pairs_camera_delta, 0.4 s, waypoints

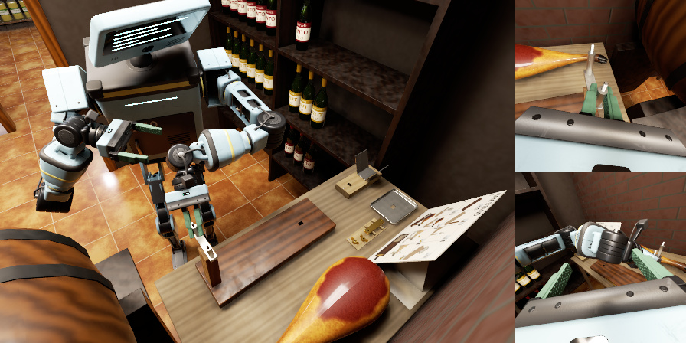R -297 -76 788, 98 16 7, -7 72 -69, 110. L -165 165 761, 24 97 -10, -97 23 -12, 13. Base. Camera 942, 1 -71 -70

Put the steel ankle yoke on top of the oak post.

R: position x=+1 y=+1 z=-1 | L: position x=+1 y=+4 z=+4 rotation rx=-3.6 ry=-1.3 rz=+1.9 grip=-13 | base forward=+1 left=+1 turn_left=+0.0
